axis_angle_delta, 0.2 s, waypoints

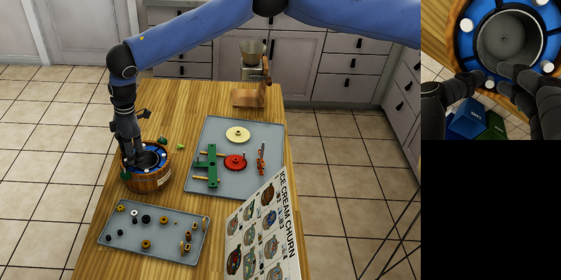R 1002 -151 102, 4 7 -100, -73 68 2, 16, tips 0 -20 176, 15 18 178, -15 20 178. Base. Camera 581 627 947, 14 -73 -67, -98 -20 1

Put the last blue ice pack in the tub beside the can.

position: -0.3 -0.1 0.1; gripper: 2.0; thumb: 0.0 -0.4 0.1; index: 0.0 0.1 0.0; middle: 0.0 -0.1 0.0
base: 0.0 0.0 0.0
